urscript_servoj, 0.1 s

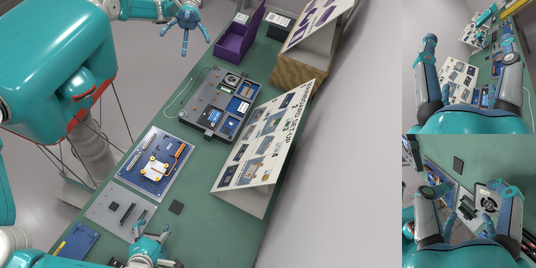R joints 60 57 -46 62 -63 91 -45, 530 -312 75, -15 65 -74, -57 -67 -47, 81, tips 0 -45 123, 48 0 123, 0 49 123, -45 0 123. L joints 17 58 16 128 -58 55 -118, 381 231 315, 31 -95 -7, -95 -31 5, 126, tips 0 73 123, 73 0 123, 0 -73 123, -73 0 123. Torso joints 377. Base. Camera 662 -440 866, -14 53 -84, 92 37 8
servoj([1.0424, 0.9951, -0.8107, 1.0816, -1.0980, 1.5920, -0.7776]) # right
rq_move(92) # right
set_thumb([0.000, -0.045, 0.123]) # right
set_index([0.048, 0.000, 0.123]) # right
set_middle([0.000, 0.049, 0.123]) # right
set_ring([-0.045, 0.000, 0.123]) # right
servoj([0.2959, 1.0093, 0.2746, 2.2266, -1.0049, 0.9619, -2.0589]) # left
rq_move(0) # left
set_thumb([0.000, 0.073, 0.123]) # left
set_index([0.073, 0.000, 0.123]) # left
set_middle([0.000, -0.073, 0.123]) # left
set_ring([-0.073, 0.000, 0.123]) # left
set_torso([0.377])
set_base([0.000, 0.000, 0.0000])

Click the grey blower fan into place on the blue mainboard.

servoj([0.9831, 1.0848, -0.7784, 1.3546, -1.0977, 1.3938, -0.4776]) # right
rq_move(122) # right
set_thumb([0.000, -0.045, 0.124]) # right
set_index([0.035, 0.000, 0.122]) # right
set_middle([0.000, 0.035, 0.122]) # right
